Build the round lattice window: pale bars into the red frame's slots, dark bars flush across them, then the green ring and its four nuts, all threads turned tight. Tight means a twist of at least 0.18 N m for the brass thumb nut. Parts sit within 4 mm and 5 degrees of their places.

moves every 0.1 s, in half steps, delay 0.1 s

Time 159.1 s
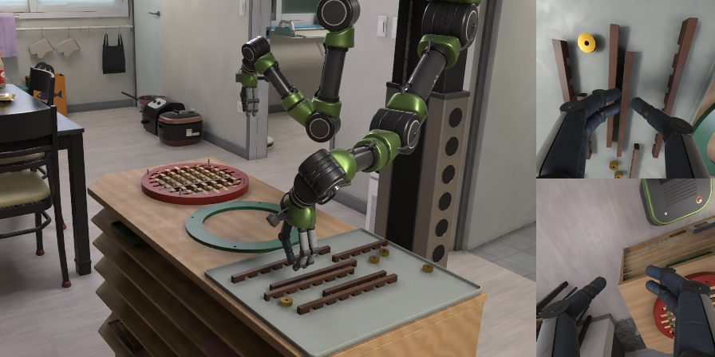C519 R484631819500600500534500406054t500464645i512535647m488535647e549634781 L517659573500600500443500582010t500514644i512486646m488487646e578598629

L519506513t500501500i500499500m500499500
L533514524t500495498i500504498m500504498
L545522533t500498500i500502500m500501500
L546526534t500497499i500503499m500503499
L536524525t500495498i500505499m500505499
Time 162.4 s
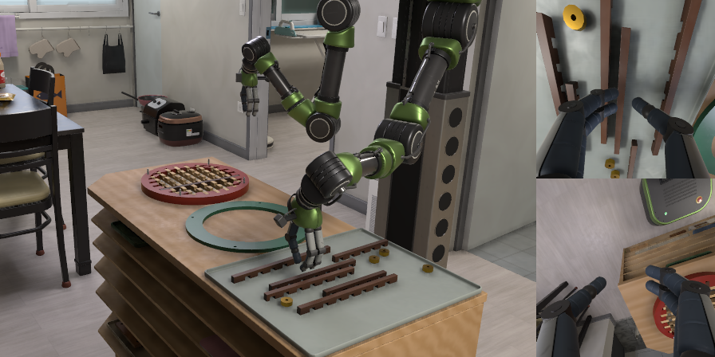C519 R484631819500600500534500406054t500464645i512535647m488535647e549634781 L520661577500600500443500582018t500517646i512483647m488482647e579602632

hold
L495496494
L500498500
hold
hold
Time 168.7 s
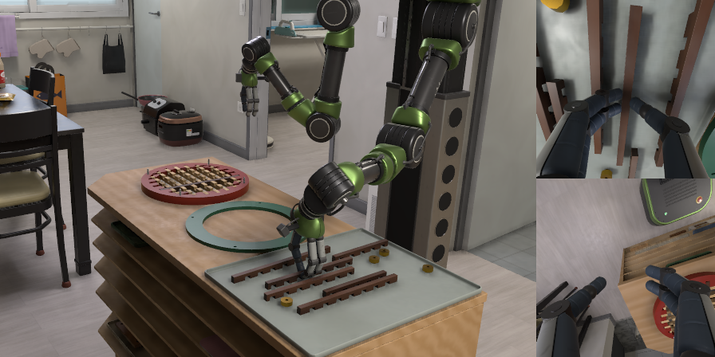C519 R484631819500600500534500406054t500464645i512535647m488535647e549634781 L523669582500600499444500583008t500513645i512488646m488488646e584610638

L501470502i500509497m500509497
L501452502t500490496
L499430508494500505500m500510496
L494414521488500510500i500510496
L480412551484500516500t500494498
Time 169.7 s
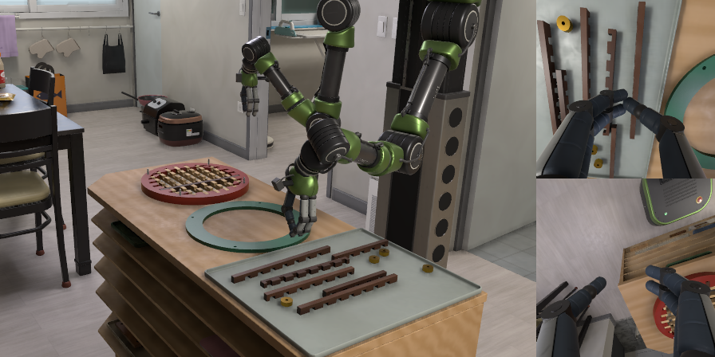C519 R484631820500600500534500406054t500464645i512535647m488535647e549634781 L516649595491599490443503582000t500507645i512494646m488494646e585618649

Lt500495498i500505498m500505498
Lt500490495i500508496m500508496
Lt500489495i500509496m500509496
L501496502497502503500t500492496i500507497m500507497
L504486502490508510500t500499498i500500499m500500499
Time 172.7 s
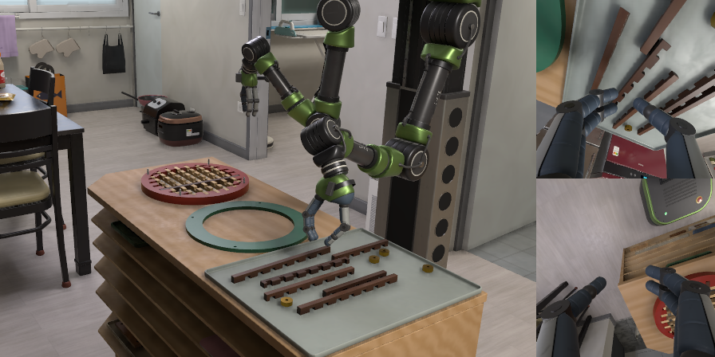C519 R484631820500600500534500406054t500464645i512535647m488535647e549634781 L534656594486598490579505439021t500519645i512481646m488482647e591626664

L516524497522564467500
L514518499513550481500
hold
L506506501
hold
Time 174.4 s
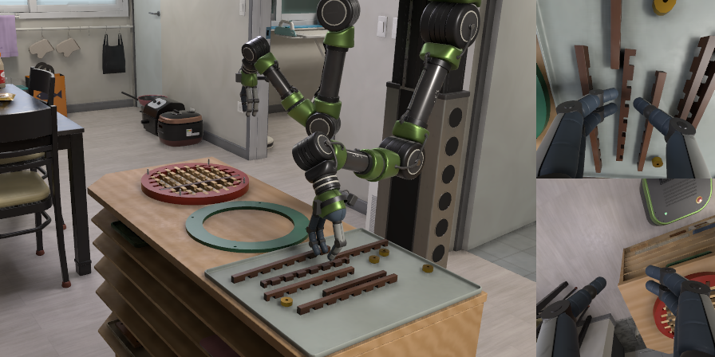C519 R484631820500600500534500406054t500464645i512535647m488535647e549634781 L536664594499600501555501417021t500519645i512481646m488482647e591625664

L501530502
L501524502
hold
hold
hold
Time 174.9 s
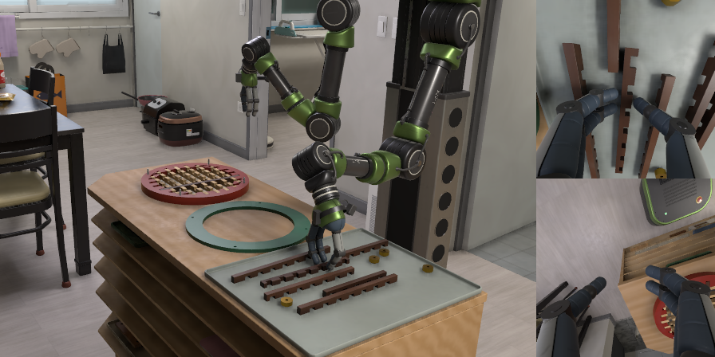C519 R484631820500600500534500406054t500464645i512535647m488535647e549634781 L536669594499600501555501417021t500519645i512481646m488482647e591626664

hold
Rt500504500i500496500m500496500 L502500499t500496500i500504500m500504500
R503502500t500512500i500488500m500488500 Lt500495500m500505500
Rt500512500i500488500m500488500 Li500504500m500505500
Rt500502500i500499500m500499500 L503500500t500495500i500504500m500505500
Rt500504499i500496499m500496499 Lt500501500i500505500m500501500
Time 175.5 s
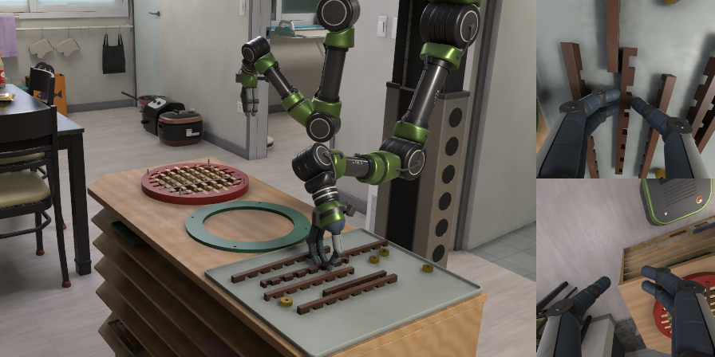C519 R484631819500600500534500406034t500474645i512526647m488526647e549634781 L536670594499600501555501417014t500516646i512484646m488485647e591626664

R502498499t500503500i500496500m500496500 Lt500497498i500502499m500503498
R497496487498494501500t500504499i500496499m500496499 L501494502t500493497i500504498m500506497
R489494468497486503500t500506499i500495499m500495499 L501486502t500489495i500505497m500507497
R477492434494472502500t500501500i500498500m500498500 L501472502i500506498
R468490402493458504500t500502500i500498500m500498500 L503456500t500491497m500507498
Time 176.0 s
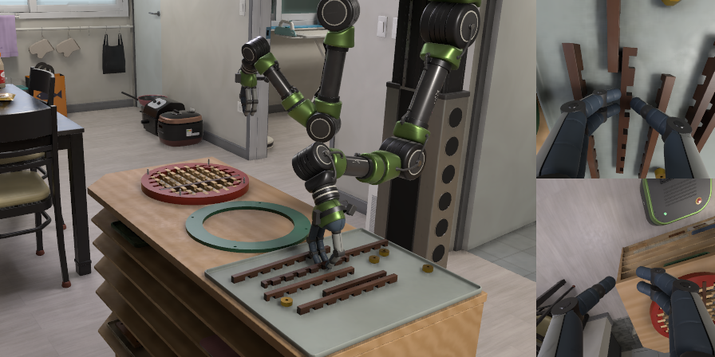C519 R482631815499600499540499408026t500479644i512521646m488521646e549634781 L536668594499600501555501417011t500514644i512485646m488486646e591626664

R464488369488446505500t500499501 L503436500
R465486347485438504500t500502500i500498500m500498500 L500420500498500501500m500508497
R470486335484434503500t500499500i500500501m500500501 L494424505497496505500
R476486330484432503500t500499500 L485438513494492515500
R482488328483432501500i500501500m500501500 L472442529490482532500
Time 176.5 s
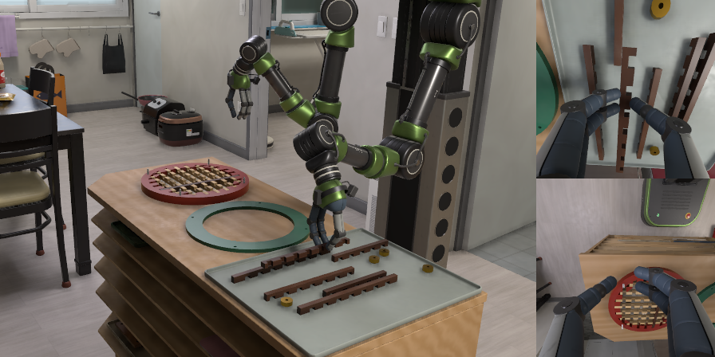C519 R475628786500600490573494432025t500478645i512521647m488521647e548634779 L535655594496600499557501418011t500514645i512485646m488486647e590625663

R488488326484432500500 L459436547487474547500
R494488326485434497500 L451432569487466563500
R498490325483438496500 L448436587490462573500
R503490324484442493500 L452450602500460578500
R505490324485444491500 L455466612510460578500
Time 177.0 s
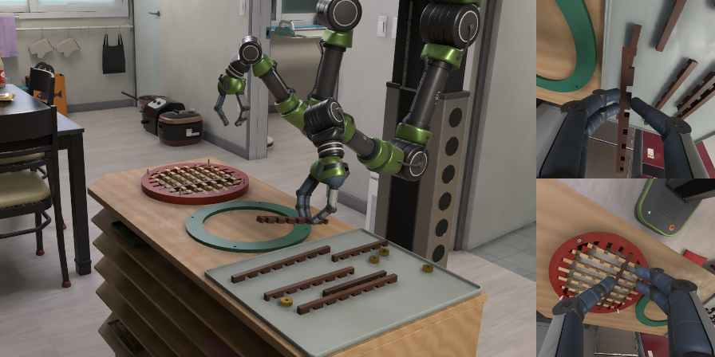C519 R473627751508598482595487471026t500478645i512521646m488521646e541633774 L524643607458590487569522431011t500514645i512485646m488486647e597629672

R507488323487448490500 L459482617521460576500
R507488323487452490500 L459490617531460573500
R509486322488456489500 L455492612543460568500
R509484322491462486500 L451486608549460563500
R510480323493466485500 L445476597554464556500
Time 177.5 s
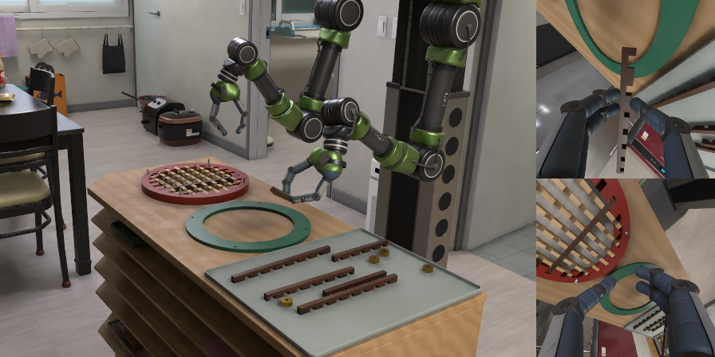C519 R474624712523595481597478507026t500478645i512521646m488521646e530629761 L513639632422561485561570464011t500514645i512485646m488486647e611633684

R510476323496472485500 L442466584554468549500
R510472326496476485500 L450466562545476538500i500507497
R511468325499480486500 L462468542534484526500
R512462326500486484500 L477478522520490515500
R515458327503490485500
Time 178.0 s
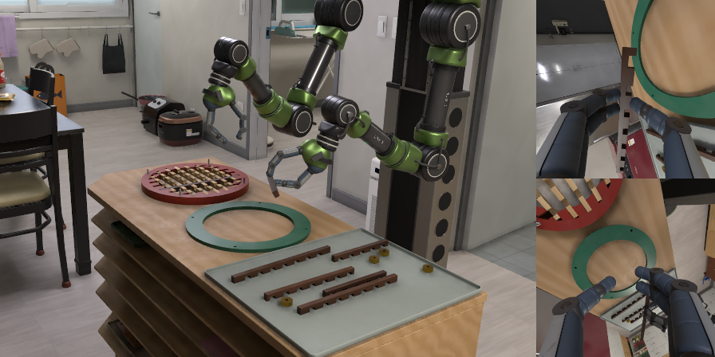C519 R476619681535593484593469521026t500478645i512521646m488521646e519618741 L505633642413547487548587492011t500514645i512485646m488486646e613634685

R516452328504494486500
R521448330504498486500 L500498503501502502500
R524442335507502486500
R530438338511506488500
R534434350512508490500
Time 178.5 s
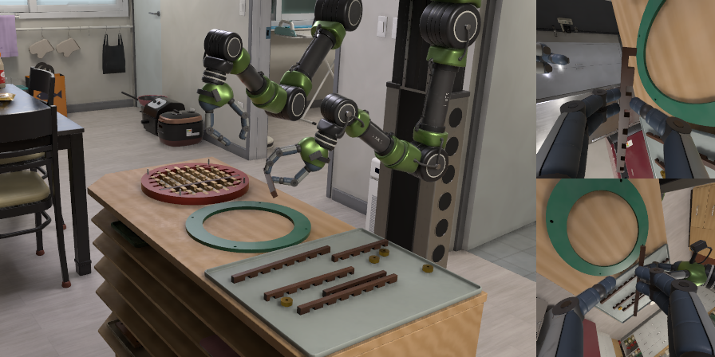C519 R480610647544589490588458521026t500478645i512521646m488521646e513597717 L504633642412546487547588494011t500514645i512485646m488486646e612633685

R539436364512510493500
R535446398510510497500
R531464430507508499500
R531502462
R536540481
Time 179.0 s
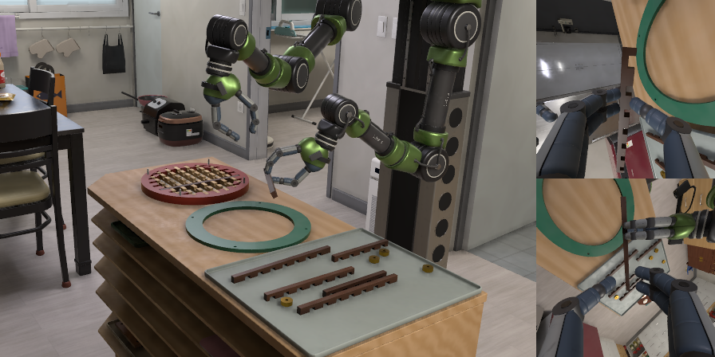C519 R487602626547588494588454513026t500478645i512521646m488521646e514577703 L504633642412546488547588494011t500514645i512485646m488486646e612633685

R545574492500502500500
R550592495
R547586497
R538570499
R526542500
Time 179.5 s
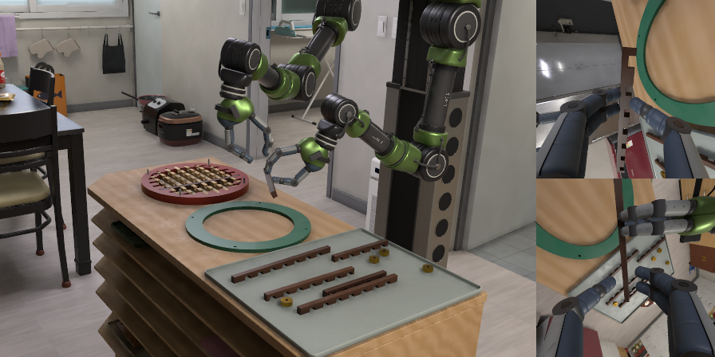C519 R496618625547588494588454512026t500478645i512521646m488521646e520586705 L504633642412546488547588494011t500514645i512485646m488486646e612633685

R514522501
hold
hold
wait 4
R499496506
hold
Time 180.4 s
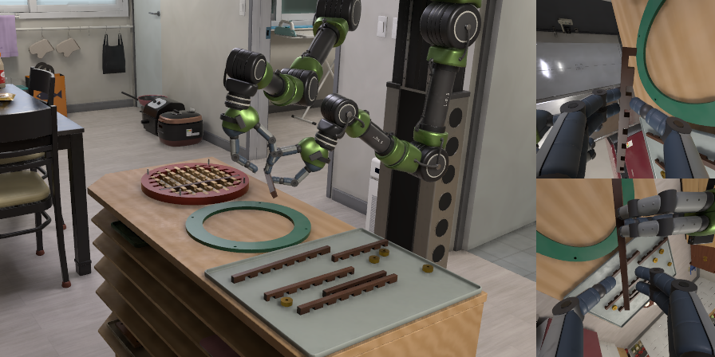C519 R497620624547588494588454512026t500478645i512521646m488521646e521587705 L504633642412546488547588494011t500514645i512485646m488486646e612633685

hold
hold
hold
R503506503502500499500i500499500m500499500
R505516503t500504499i500497499m500497499
R510526502503502497500t500500501i500499500m500499500
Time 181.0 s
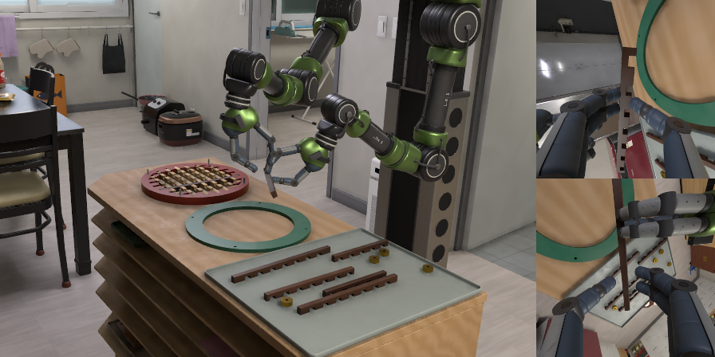C519 R497620625547588494588454512025t500478645i512520646m488520646e521588705 L504633642412546488547588494011t500514645i512485646m488486646e612633685

R513532503503502495500t500504499i500497499m500497499
R513532500503502495500t500501501i500499501m500499501
R511528501503502495500t500502499i500499500m500499500
R508518501t500500501i500500501m500500501
R505510503502500499500
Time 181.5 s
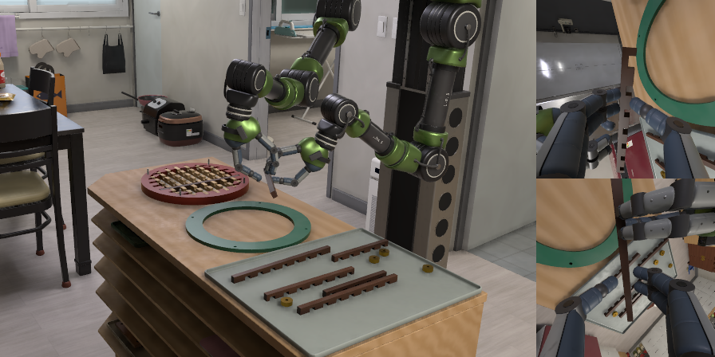C519 R499627624550587496586451510021t500481645i512519647m488519647e522588705 L504633642412546488547588494011t500514645i512485646m488486646e612633685

hold
hold
hold
R504504502
R507508499499500498500
R510512497500500497500
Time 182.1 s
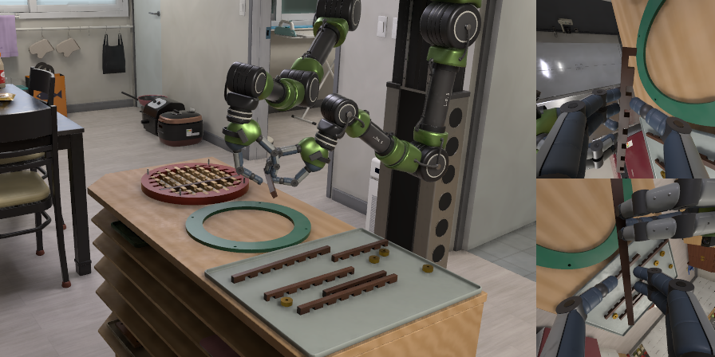C519 R500628624550587496586451510021t500480646i512519647m488519647e522588705 L504633642412546488547588494011t500514645i512485646m488486646e612633685

R510514497
R509510498500500497500
hold
hold
R501500502
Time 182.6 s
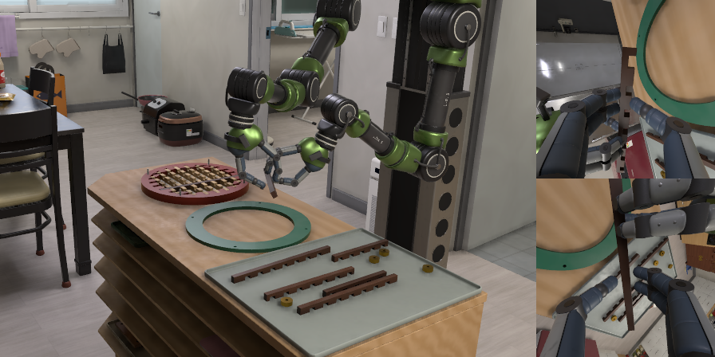C519 R501630623552586496585449510021t500480646i512519647m488519647e523588705 L504633642412546488547588494011t500514645i512485646m488486646e612633685

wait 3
Rt500505500i500495500m500495500
R501498504t500506500i500494500m500494500
Rt500506500
Rt500506500i500494500m500494500
Rt500506500i500494500m500494500
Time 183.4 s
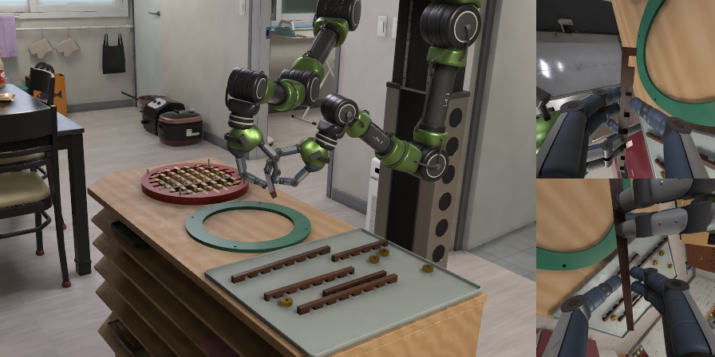C519 R501630623552586496585449510010t500487646i512513647m488513647e523588705 L504633642412546488547588494011t500514645i512485646m488486646e612633685

Rt500502499i500498499m500498499
Rt500506497i500496498m500496498
Rt500510495i500492496m500493496
Rt500513494i500490496m500490496
hold
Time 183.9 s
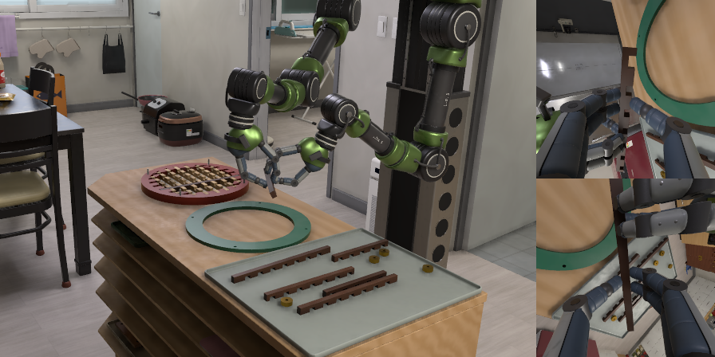C519 R501630623552586496585449510007t500488645i512512647m488512647e523588705 L504633642412546488547588494011t500514645i512485646m488486646e612633685

Ri500490496
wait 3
L503498503t500496499i500504499m500504499
Lt500501500i500501500m500501500
L505496503t500501500i500498500m500498500
L507496502t500503500i500497500m500497500
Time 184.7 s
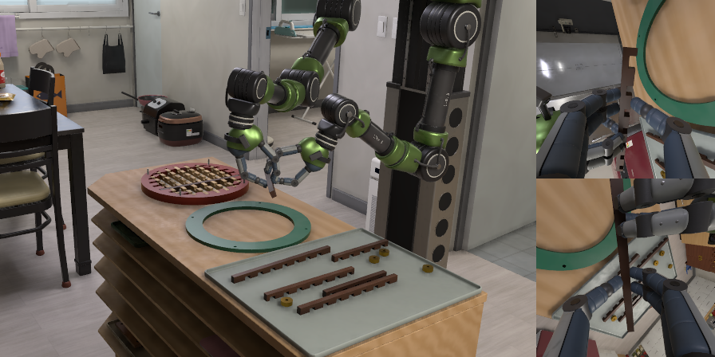C519 R501630623552586496585449510007t500488645i512512647m488512647e523588705 L505632642412546488547588494014t500516645i512485646m488485647e613634685

L514492504t500503500i500496500m500496500
L524486507t500508500i500492500m500492500
L539478509i500494500
L556470511i500495500
L570464512t500503500
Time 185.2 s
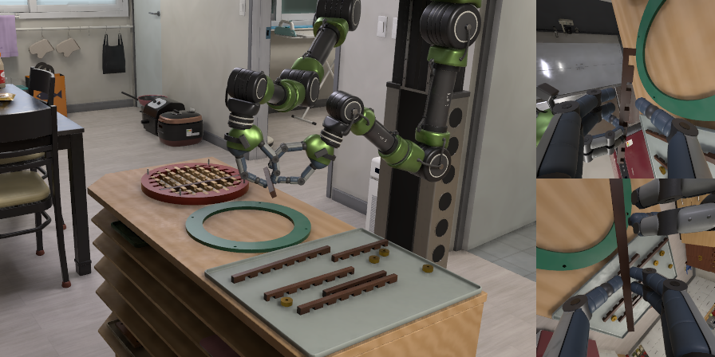C519 R501630623552586496585449510007t500488645i512512647m488512647e523588705 L510630643412546488547588494029t500524645i512477646m488477647e616634687

L574462511
L562474503493502498500
L544490487485506494500
L535508464469514484500
L535522442456524474500
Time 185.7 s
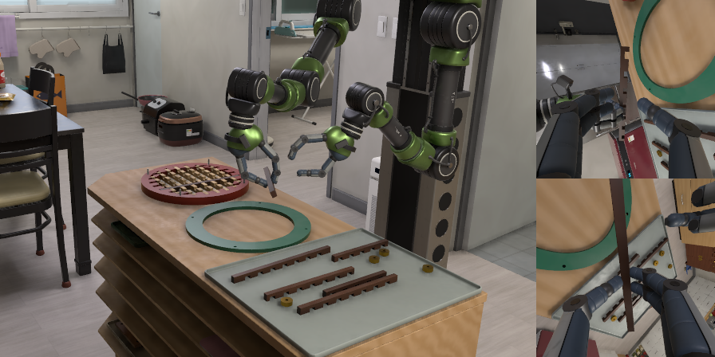C519 R501630623552586496585449510007t500488645i512512647m488512647e523588705 L522626642413547487549586486032t500525645i512476646m488476647e621634690

L543536426447534461500
L547544415445540449500
L546550411449544438500
L543552408456546430500
L540548407463550424500
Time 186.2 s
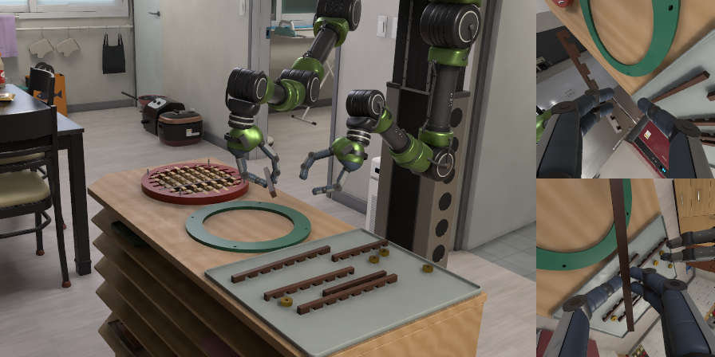C519 R501630623551586496585449510007t500488645i512512647m488512647e523588705 L531636623432573489564550441032t500525645i512476646m488476647e615634686

L539542406472552419500
L539532403481552417500
L542522400489552418500
L545510401496552423500
L547500407500548430500
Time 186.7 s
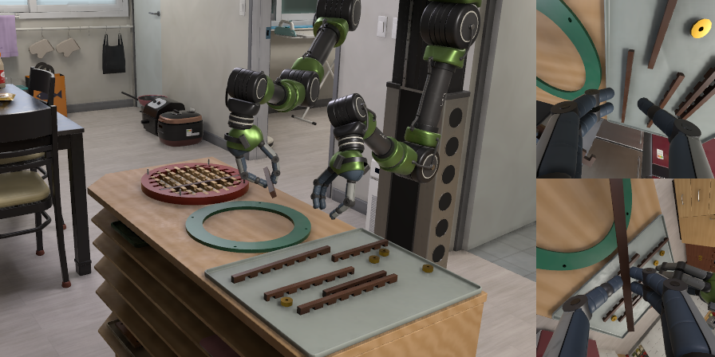C519 R501630623551586496585449510007t500488645i512512647m488512647e523588705 L539643605473596496555512417032t500525645i512476646m488476647e600630672

L541496424501538445500
L532494445501528460500
L520494471
L510494487500508490500
hold
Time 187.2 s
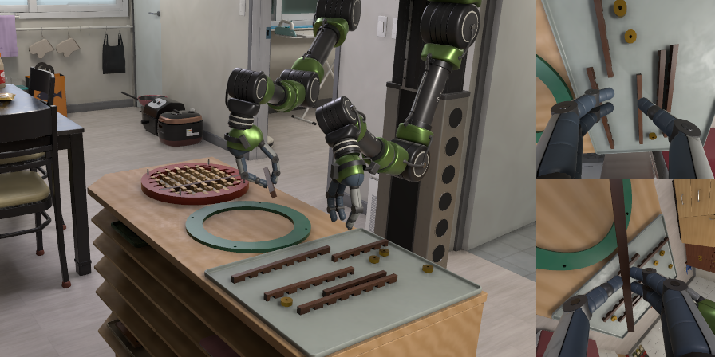C519 R501630623552586496585449510007t500488645i512512647m488512647e523588705 L545642594499600500540500408032t500525645i512476646m488476647e594626664

L501498502
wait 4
L499498506
Rt500511496i500489496m500490496
hold
hold
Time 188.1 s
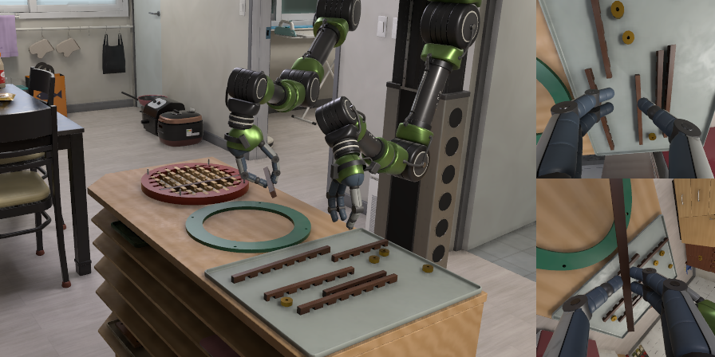C519 R501630623552586496585449510007t500488645i512512647m488512647e523588705 L545642594500600500540500408032t500525645i512476646m488476647e594627664

hold
R493502514500502503500
R482506528500506503500
R462514557501512507500
R445522587503518513500
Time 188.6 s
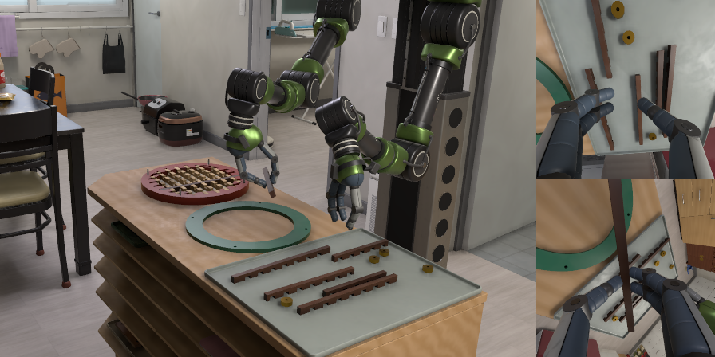C519 R499631625550586496586450508007t500488645i512512647m488512647e522591708 L545642594500600500540500408032t500525645i512476646m488476647e594627664

R434530614505522522500
R432534634509526526500
R431534645510530531500
R433534648514534533500
R428532648515538531500
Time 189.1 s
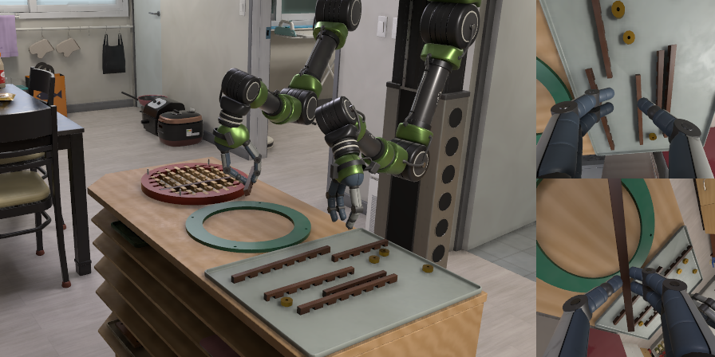C519 R486637648535593492593464491007t500488645i512512647m488512647e524609724 L545642594500600500540500408032t500525645i512476646m488476647e594627664

R425532648516544529500
R419532644516548526500
R418532646515550521500
R419532644512552518500
R421532646510554515500
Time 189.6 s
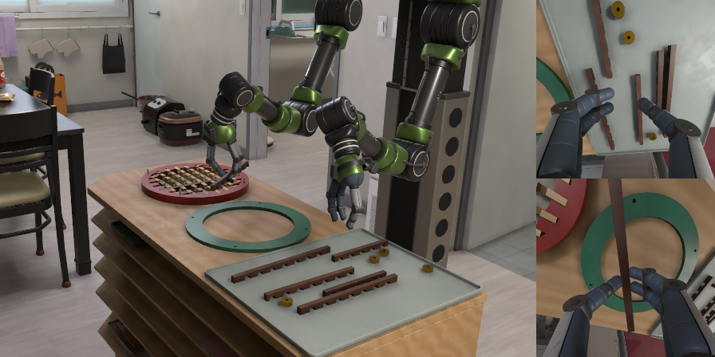C519 R470644677515599494590483460007t500488645i512512647m488512647e525619739 L545642594500600500540500408032t500525645i512476646m488476647e594626664

R426532646507556512500
R430532648508558509500
R441530645506556508500
R450528634505552506500
R464522607504540505500
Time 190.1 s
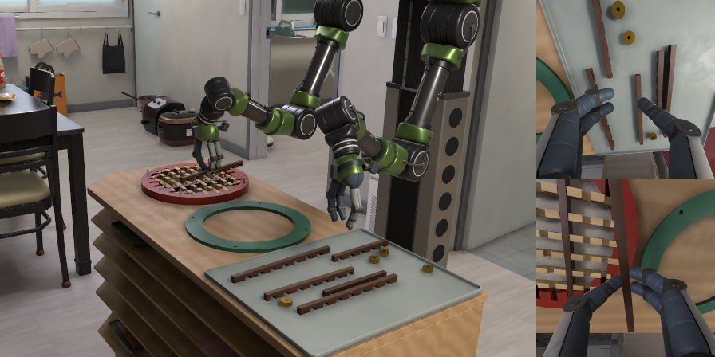C519 R456650706506600495569492428007t500488645i512512647m488512647e525624752 L545642594500600500540500408032t500525645i512476646m488476647e594626664

R476518577503528503500
R487530544503516503500
R497544521
R501550507
R501544502
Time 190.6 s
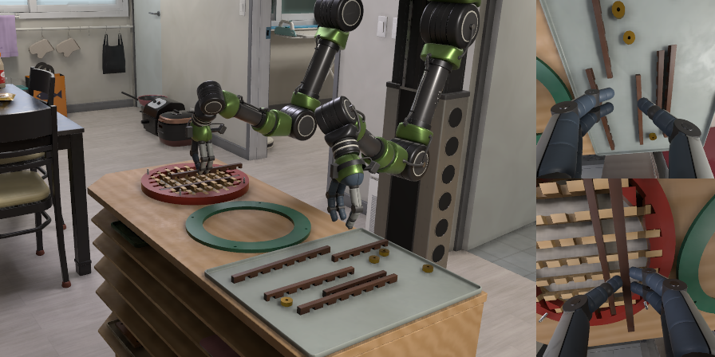C519 R451658719503600495556494417007t500488645i512512647m488512647e526626757 L545642594500600500540500408032t500525645i512476646m488476647e594626664

R501528502
hold
R501504502
hold
hold
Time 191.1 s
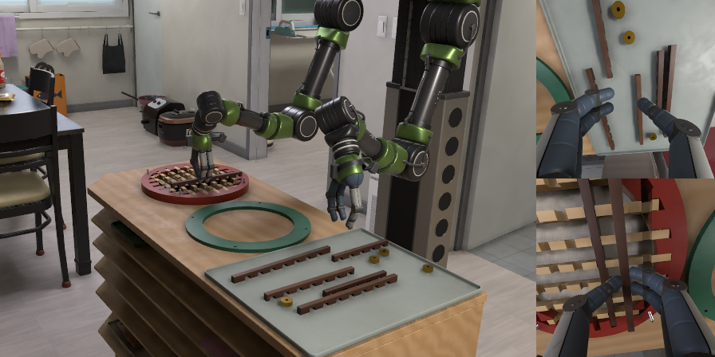C519 R451662719503600496556495417007t500488645i512512647m488512647e527627757 L545642594500600500540500408032t500525645i512476646m488476647e594626664

hold
R503500500
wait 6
R500498500
hold
hold
hold
R503500500
R503504500
R501508502501500502500
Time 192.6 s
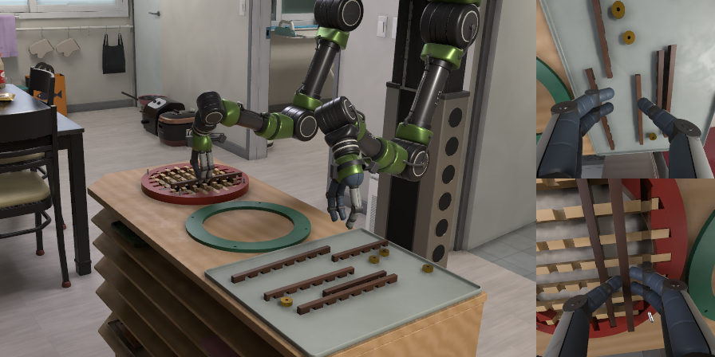C519 R451662718503600496556495417007t500488645i512512647m488512647e527627757 L545642594500600500540500408032t500525645i512476646m488476647e594626664

R501512502
R501512502
R501512502
R501510502
R501508502
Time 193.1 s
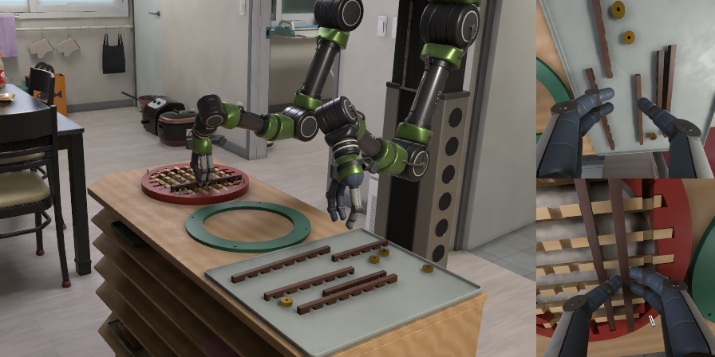C519 R451664718502600496556496417007t500488645i512512647m488512647e527627757 L545642594500600500540500408032t500525645i512476646m488476647e594626664

hold
R501504502
hold
hold
Rt500510496i500490496
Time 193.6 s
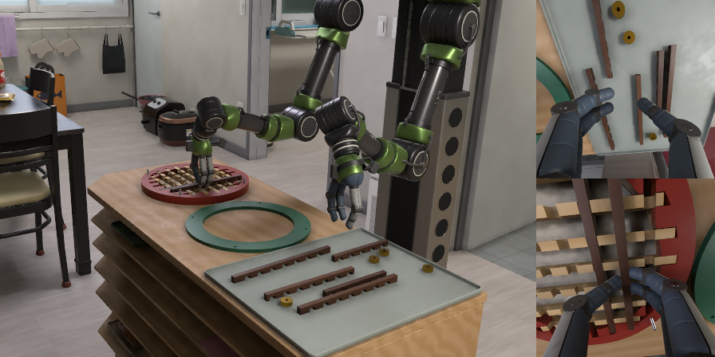C519 R451665718502600496556496417007t500488645i512512647m488512647e527627757 L545642594500600500540500408032t500525645i512476646m488476647e594626664

Rt500505498i500495498m500495498
Rt500499500i500501500m500501500
R503502500t500498500i500502500m500502500
R503500500t500498500i500503500m500503500
R503492500t500497500i500504500m500504500
R501484502
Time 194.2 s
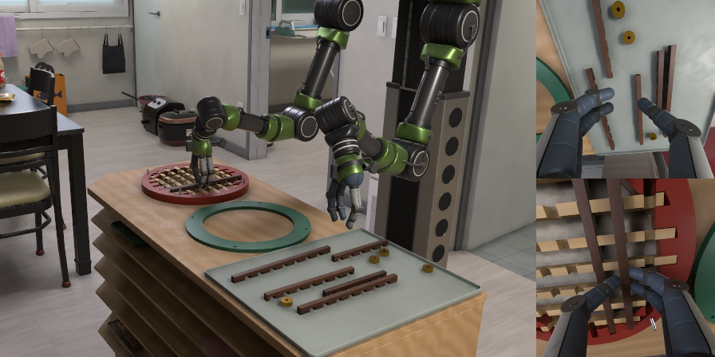C519 R452665718502600496556495417013t500485646i512514646m488514646e527627757 L545642594500600500540500408032t500525645i512476646m488476647e594626664

R496480508504500505500
R491482515507500505500
R488492520507500505500
R487502521
R490512516
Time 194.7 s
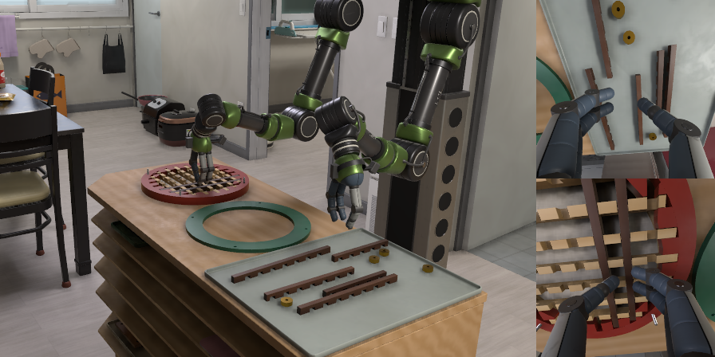C519 R450663720500600499556499417017t500483646i512516647m488517647e527627757 L545642594500600500540500408032t500525645i512476646m488476647e594626664

R496516511
R499516506
R503512503
R501508502
Rt500499500
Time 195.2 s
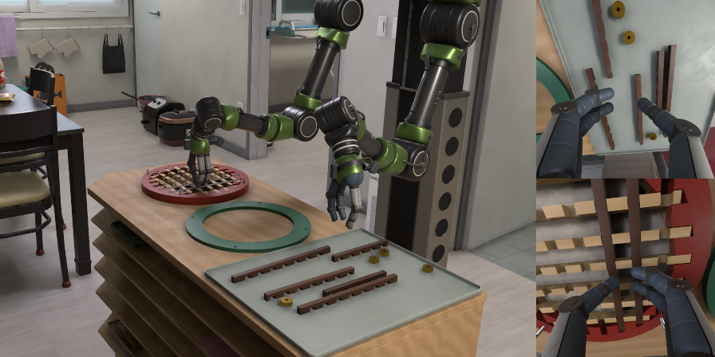C519 R449665722500600500556500417016t500483646i512516647m488517647e527627758 L545642594500600500540500408032t500525645i512476646m488476647e594626664

hold
hold
R501482502
R504460505
R509438521500494500500
R518430544500486500500
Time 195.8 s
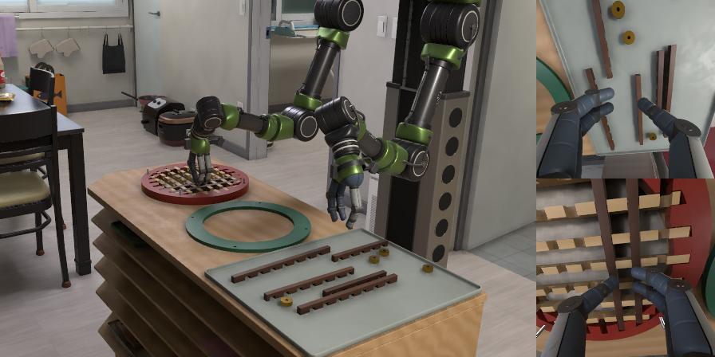C519 R449661722500600500557500418017t500483645i512516646m488516646e527627758 L545642594500600500540500408032t500525645i512476646m488476647e594626664

R536434587500474500500
R549438625500462500500
R560446655500452500500
R565450667500448500500
R568454670501448502500
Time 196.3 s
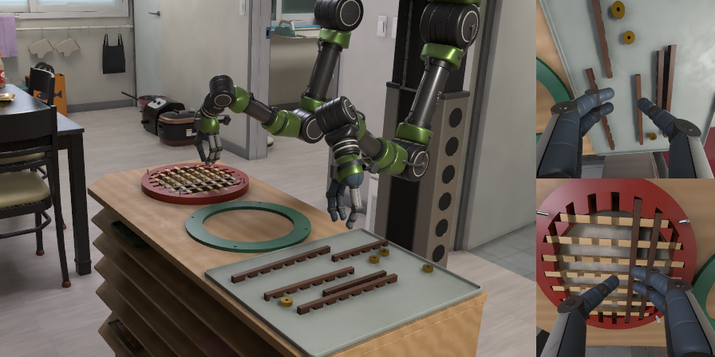C519 R457650742500600499573499432017t500483645i512516646m488516646e540632771 L545642594500600500540500408032t500525645i512476646m488476647e594626664

R564456662501450502500
R554464634503458500500
R540474599503468500500
R524484558
hold
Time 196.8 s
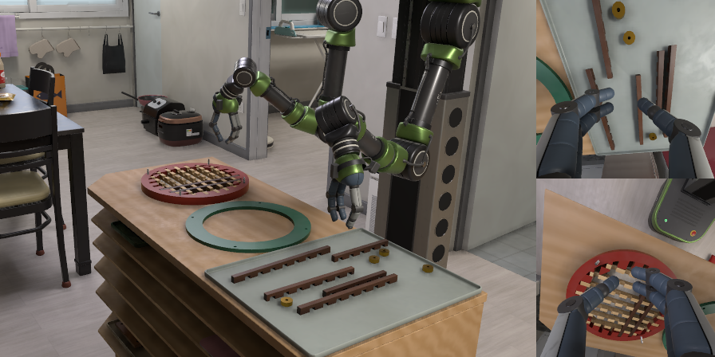C519 R468643770500600499590500456017t500483645i512516646m488516646e555634779 L545642594500600500540500408032t500525645i512476646m488476647e594626664

hold
R503498503500498500500
hold
hold
hold
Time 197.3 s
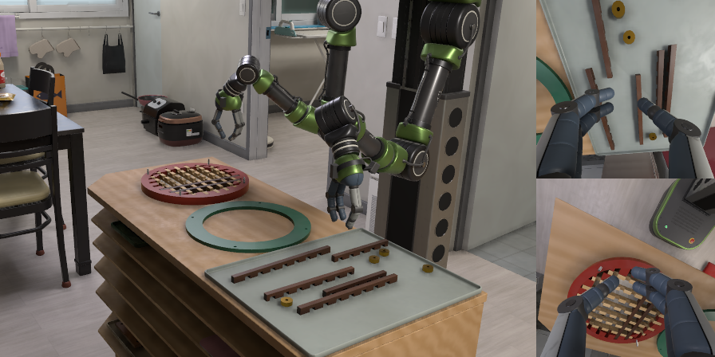C519 R469642772500600499591500459017t500483645i512516646m488516646e555634779 L545642594500600500540500408032t500525645i512476646m488476647e594626664

R501500502 B500496500
B500486500
B500471500
B500457500
B499447499
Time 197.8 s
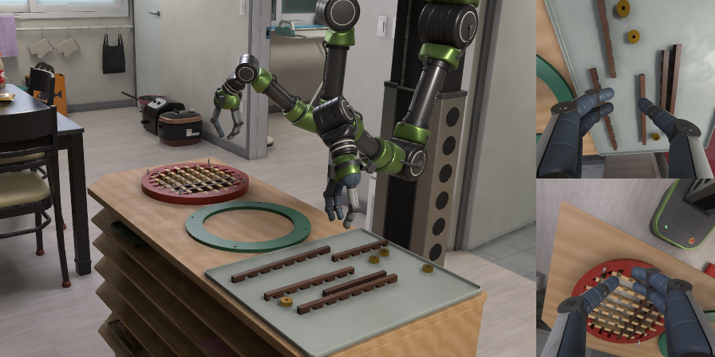C519 R465641777499600500591501459017t500483645i512516646m488516646e549634787 L542643599499600500540501408032t500525645i512476646m488476647e587626672

B499442499
B500442499
B500447500
B500458500
B500471500
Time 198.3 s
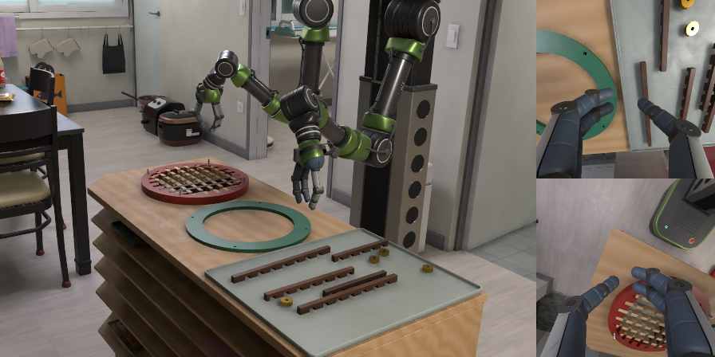C519 R447643803500600499591499459017t500483645i512516646m488516646e533634811 L523642625500600499539499408032t500525645i512476646m488476647e571626695

L508502494 B500487499
hold
hold
hold
hold
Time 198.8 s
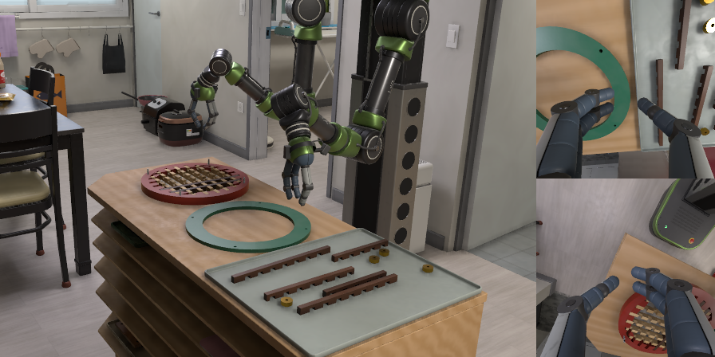C519 R445642806500600500591500459017t500483645i512516646m488516646e531634813 L521642628499600500539500408032t500525645i512476646m488476647e569626698

hold
hold
hold
hold
hold
